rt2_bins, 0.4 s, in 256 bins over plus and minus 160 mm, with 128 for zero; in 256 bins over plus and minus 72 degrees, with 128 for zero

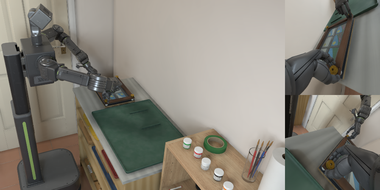R 441 -152 895, 0 -1 -100, -15 99 0, 30, tips 12 18 105, 20 60 105, 5 61 105, -8 34 54, -18 33 48. L 440 158 894, -2 1 -100, -74 68 2, 30, tips 12 -17 104, 20 -60 105, 5 -60 105, -8 -34 55, -18 -33 50. Base. Camera -143 -1773 2000, 40 75 -52, 90 -44 6

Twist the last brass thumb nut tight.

0 128 128 128 128 128 197 159 128 128 128 128 128 128 128 128 128 128 128 128 128 128 130 129 129 128 128 128 194 159 128 128 128 128 128 128 128 128 128 128 128 128 128 128 128 128 128 128
